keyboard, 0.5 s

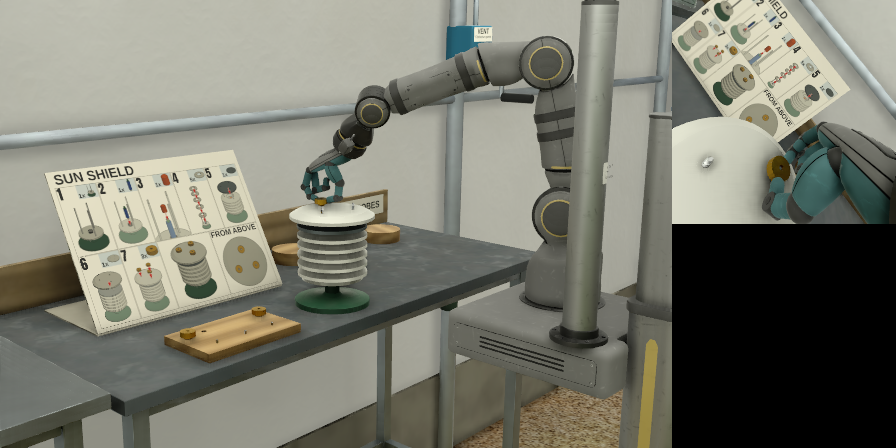R -25 329 1629, 1 100 -1, -83 1 56, 10, tips 14 23 90, 15 55 91, 5 36 55. Base. Camera 1355, 0 22 98, 100 0 0

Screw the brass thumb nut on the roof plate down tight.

> d1 r1 s2 e58 x10 thumb -1 -2 1 index 0 3 1 middle 0 1 -1
